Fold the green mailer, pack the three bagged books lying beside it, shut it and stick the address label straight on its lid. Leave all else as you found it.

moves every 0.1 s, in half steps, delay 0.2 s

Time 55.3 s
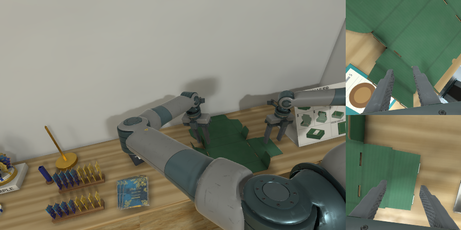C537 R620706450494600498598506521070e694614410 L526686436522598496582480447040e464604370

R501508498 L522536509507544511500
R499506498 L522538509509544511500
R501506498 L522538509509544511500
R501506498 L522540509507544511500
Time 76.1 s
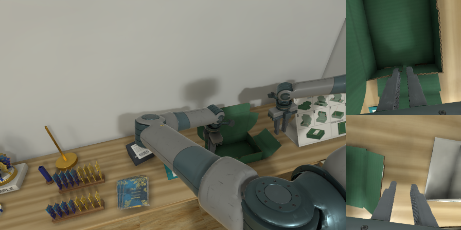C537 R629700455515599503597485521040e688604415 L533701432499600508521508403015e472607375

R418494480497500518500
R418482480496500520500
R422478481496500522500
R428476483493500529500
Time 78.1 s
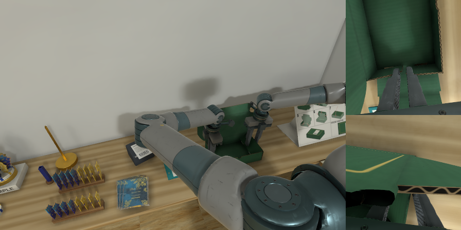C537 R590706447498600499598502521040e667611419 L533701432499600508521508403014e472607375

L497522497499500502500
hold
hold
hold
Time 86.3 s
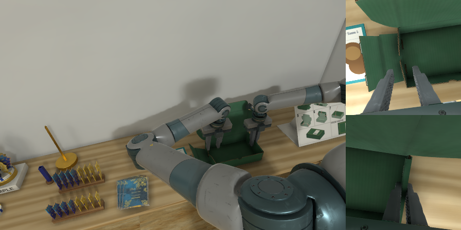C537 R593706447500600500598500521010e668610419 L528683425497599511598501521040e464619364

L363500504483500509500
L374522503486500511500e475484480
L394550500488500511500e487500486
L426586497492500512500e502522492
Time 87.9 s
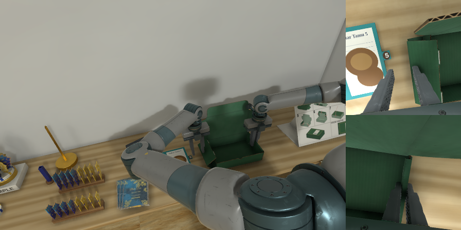C537 R593706447501600500598499521010e668610419 L519697431515599503597485521040e461625359

L566498511508500459500
L563506512506500473500
L557514511503500488500
L544522507499500512500
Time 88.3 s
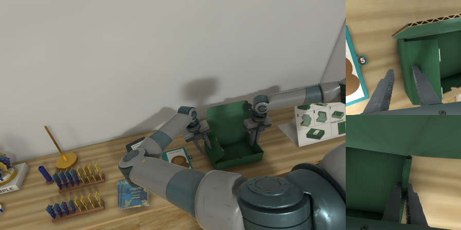C537 R593706447501600500598499521010e668610419 L530697434538592507590461519039e461630355

L527532502493500529500
L513538500491500543500
L502538499490500547500
L495534496490500547500
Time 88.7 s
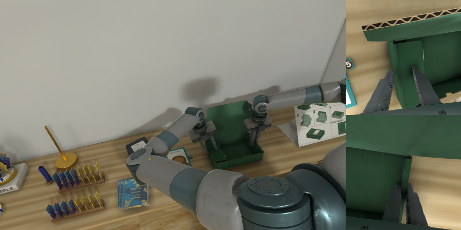C537 R593706447501600500598499521010e668610419 L535701435527596505594473520040e467630362

L487526494491500543500
L483516495495500530500
L479508494
L481502494
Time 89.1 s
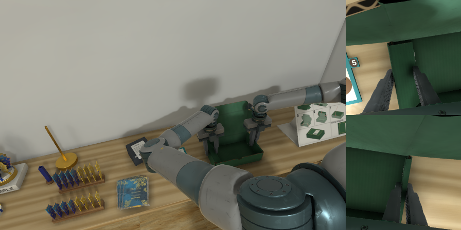C537 R592706447500600500598500521010e668610419 L534706434503600500598497521041e476629370

hold
hold
hold
hold
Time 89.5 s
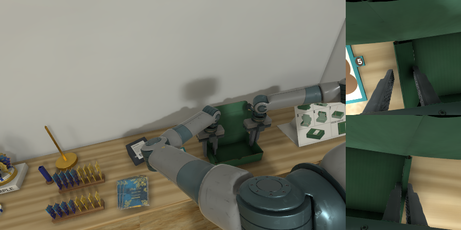C537 R592706447500600500598500521009e668610419 L532706434501600500598499521041e476629369

R504498499501500498510 L498496499499500502469
R504498499501500498509
hold
L499498498500500500500
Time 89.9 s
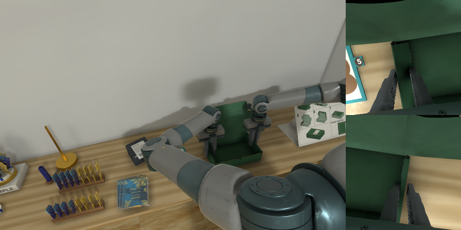C537 R592706447501600500598499521019e668610419 L532706434500600500598500521017e476629370

R502486499
R501464498 L499498498500500500493
R496438493504500501500 L499498498500500500504
R487418481509500505500 L499498498
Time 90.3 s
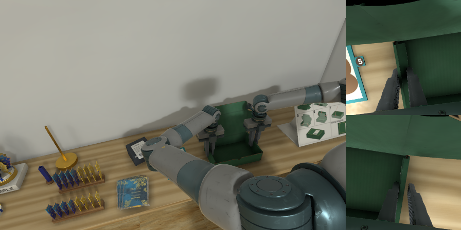C537 R592703447501600500598499521019e668609420 L531706434500600500598500521015e476629369

R475422459517498507500
R457444435528498512500 L502496499
R443468417535498515500 L502496499500500500504
R436482406539498518500e485516500
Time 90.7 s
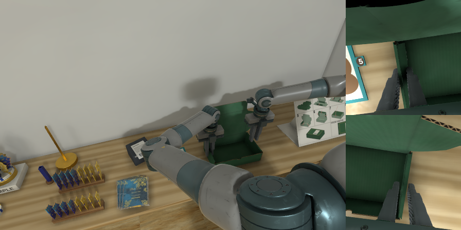C537 R588692440496599511598501522018e672603420 L531706434500600500598500521015e476629370

R429488408541498518500e468528501
R421490414540498520500e446538501
R406492431540496520500e421548500
R389494451541496518500e399552497 Le501494504
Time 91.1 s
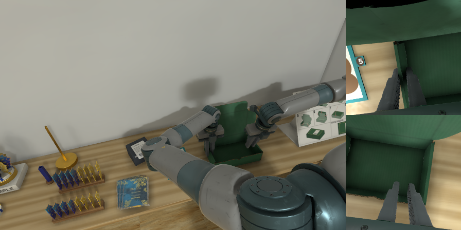C537 R576690426486593534597506524018e667607420 L531706434500600500598500521014e476629370

R376500470539494518500e383552493
R367502484537494517500e379554485
R364504493537494517500e379550479
R366504496537494517500e381548473
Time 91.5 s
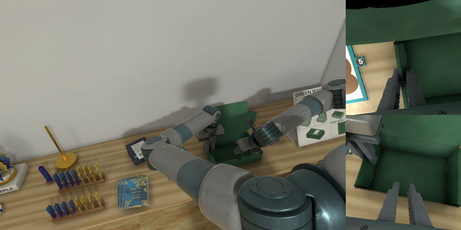C537 R558690421477583551596510528018e649616419 L531706434500600500598500521013e476628370

R388508496531494513500e402540473
R432516497e442532479
R473522498e477524487
R498524501e498518493 L502498499
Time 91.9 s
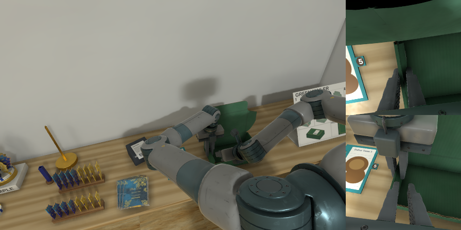C537 R538692420469571564594511532018e632623415 L531706434500600500598500521013e476628370

R506524500e506516495
R508522500e506512495
R508524500
R508534500
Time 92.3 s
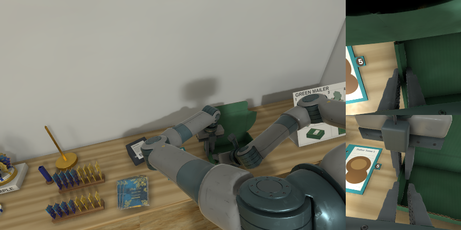C537 R538695421468569565594512533019e631625414 L531706434500600500598500521012e476628370

R510538501
R508538500
R506532500
hold
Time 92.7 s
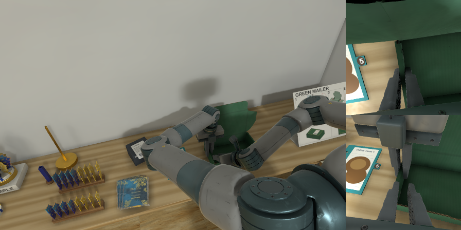C537 R538697421467568566593513533019e632627413 L531706434500600500598500521010e476628370

R504516499
R502496499e493488504
R502476499e493478508
R502458499e494466513
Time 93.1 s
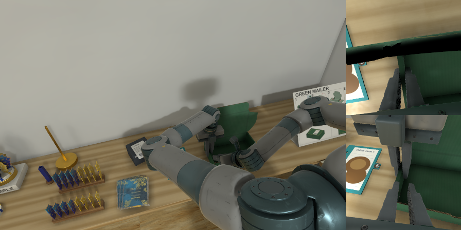C537 R538697421467568565593513533019e633627413 L531706434500600500598500521010e476628370

R503452497499500498500e497468512
R505464497
hold
hold
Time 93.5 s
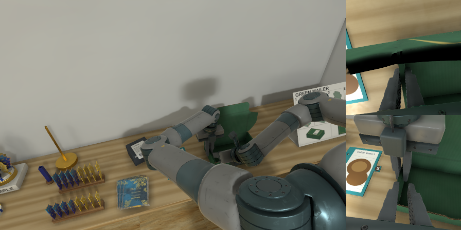C537 R538691421468570564594512533018e632622415 L531706434500600500598500521010e476628370

hold
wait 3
R502498499 L504498499
hold
hold
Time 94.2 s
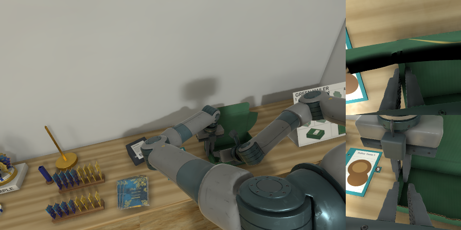C537 R538690421469570564594512533018e632622415 L531706434500600500598500521010e476628370

hold
hold
R536490490492508491532 L502494499500500500540
R572484484483514480500e521476513 L502484499500500500540
R603478482474518474500e542462521 L502446499500500500540
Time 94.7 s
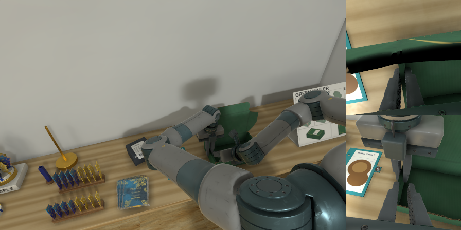C537 R540690421470571564594511532026e632622415 L532706434500600500598500521024e476628370

R620482489469516472500e562460522 L495412494502500501540
R626490504465512477500e594462521 L463410483502500501540
R632498518463508483500e622462517 L426434468500500500537
R631502530464504487500e638460512 L394466456
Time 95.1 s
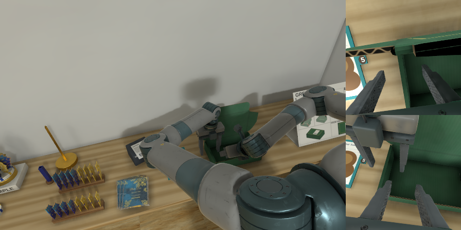C537 R557687419486583553597502522050e642616419 L530695433500600501598500521104e473623370

R629504536463502491500 L377486449
R629502538465500492500 L373496442
R629498538465500492500 L375500436499502502500
R627490537469500493500e624458482 L378502433
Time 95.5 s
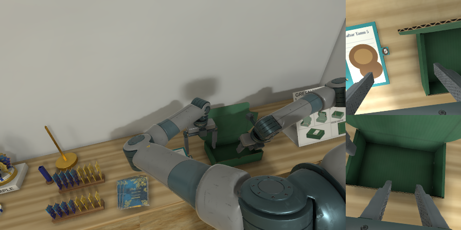C537 R576688424492592537598500521050e665610420 L514691427501600500598499521128e458619358

R626480539473500494500e615456478 L380504427499504502500
R624472539474502495500e605454475 L381504423500504500500
R624464539476502495500e598456471 L381504421500506500500
R622462538478500496500e593460467 L381504421500506500500
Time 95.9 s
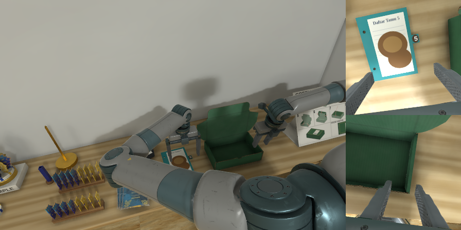C537 R600686432496598519598500521050e686603416 L491692414500600500598500519128e445616342

R622460538480500496500e585464465 L381504421500506500500
R622462538480500496500e575464466 L381504421
R616462536481500494500 L383504424499506502500
R582472524487500496500 L383506422
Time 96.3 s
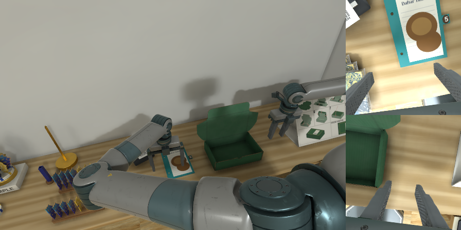C537 R621680438498600506598500521050e702596410 L470693401500600501599499515128e435611324

R545486511 L383504422499506502500
L381504421500504500500
L387504425500506500500
R501498498 L420502447
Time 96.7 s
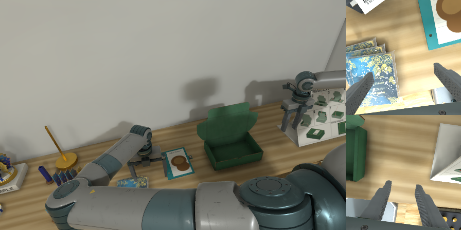C537 R631676442500600500598500521050e708593407 L451694388500600500599500512128e430606308

L458500471
hold
hold
hold
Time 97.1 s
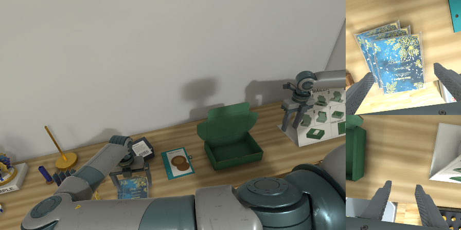C537 R631676442500600501598500521050e708593407 L440695382500600500599500510128e428603300

hold
L498526501
L494554505500498500500e507520527
L496568505
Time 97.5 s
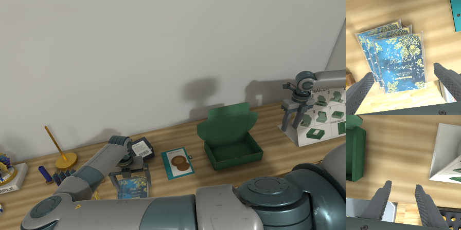C537 R631676442500600501598500521050e708593407 L440696382500600500599500511128e429603301

L497558503
L500536500499500502500
hold
hold
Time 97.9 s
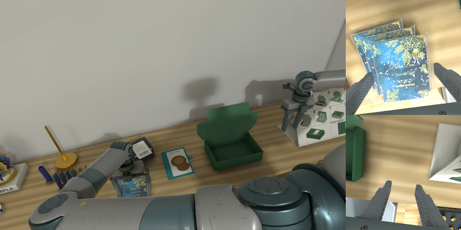C537 R631676442500600500598500521050e708593407 L439706383500600500599500511128e430607304

R502498499
hold
hold
L502498499500500500460
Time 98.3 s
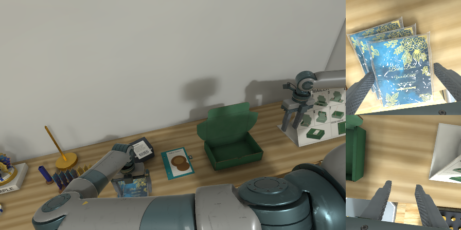C537 R631676442500600500598500521050e708593407 L439707383500600500599500511128e430607304

L502496499500500500460
L502496499500500500460
L501496498500500500490
L502478499500500500490
L502442501502500501490
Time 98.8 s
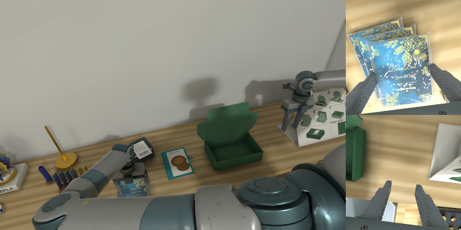C537 R631676442500600500598500521050e708593407 L439707383500600500599500511110e430607304

L519420512
L550422529501498498500
L582446547501496498500
L603470562
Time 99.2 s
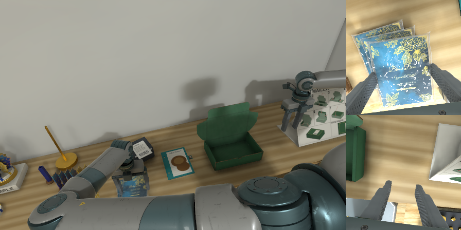C537 R631676442500600501598500521050e708593407 L442697385500600501599500511110e429604303

L613486569500496500500
L617494570500496500500e531530601
L619496570500494500500
L619496570
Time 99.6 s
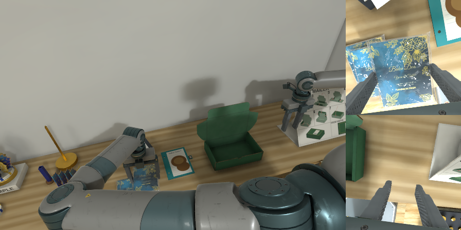C537 R631676442500600500598500521050e707593407 L459693396500600500599500514110e432609316

L619496571500496500500
L619496571501496498500
L617496570501494498500
L617496570
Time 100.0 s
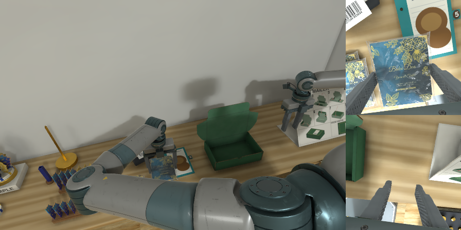C537 R631676442500600501598500521050e708593407 L477693406500600500599500517110e440614333

L619498569500496500500
L621498565502496501500e576520602
L625498556e578516596
L628496546502498501500
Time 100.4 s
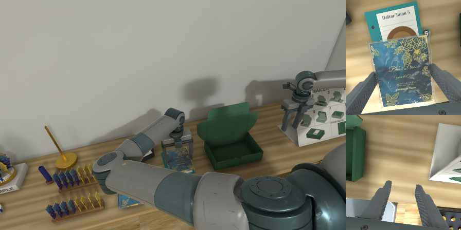C537 R631676442500600500598500521050e708593407 L496693418500600500598500519110e451619350

L631498537
L633498531
L634498527
L634498527
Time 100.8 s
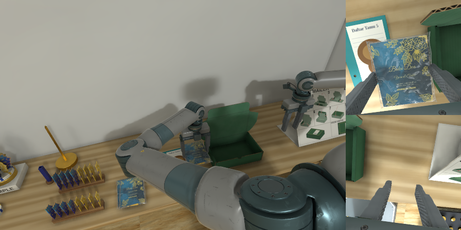C537 R631676442500600500598500521050e708593407 L518693427500600500598500521110e464622363

L634500527e601512569
L636500528e605508567
L634498527e609506563
L634498527e612506558
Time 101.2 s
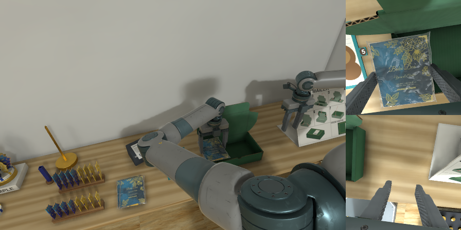C537 R631676442500600500598500521050e708593407 L540694432500600500598500521110e480624375

L608498522
L567498512
hold
hold
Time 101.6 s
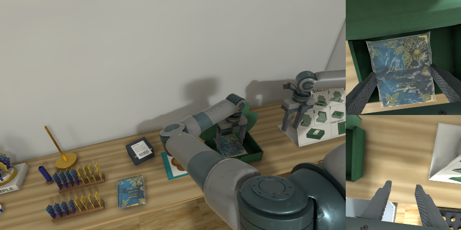C537 R632677442500600500598500521050e708593407 L562694436499600500598501521110e496625383

hold
hold
hold
hold
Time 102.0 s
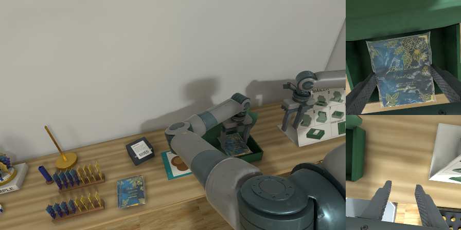C537 R631676442500600501598500521050e708593407 L563694437500600501598500521110e496625383

hold
hold
L497498497
hold
hold
